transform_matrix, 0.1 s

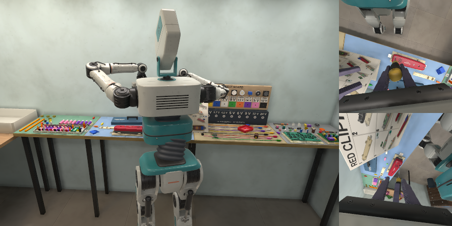R 390 -18 254, 0 68 -73, -100 0 0, 44. L 369 102 230, 0 0 -100, -17 99 0, 35. Base. Camera -1049 264 712, 91 -23 -35, -24 -97 2
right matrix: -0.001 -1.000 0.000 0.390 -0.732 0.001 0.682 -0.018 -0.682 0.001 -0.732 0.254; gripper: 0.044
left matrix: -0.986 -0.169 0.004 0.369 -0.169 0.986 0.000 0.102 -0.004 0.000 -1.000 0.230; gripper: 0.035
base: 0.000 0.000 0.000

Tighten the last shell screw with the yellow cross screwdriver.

right matrix: -0.002 -1.000 0.001 0.390 -0.732 0.002 0.681 -0.018 -0.681 0.000 -0.732 0.254
left matrix: -0.864 -0.503 0.004 0.368 -0.503 0.864 0.002 0.104 -0.004 0.000 -1.000 0.230; gripper: 0.001
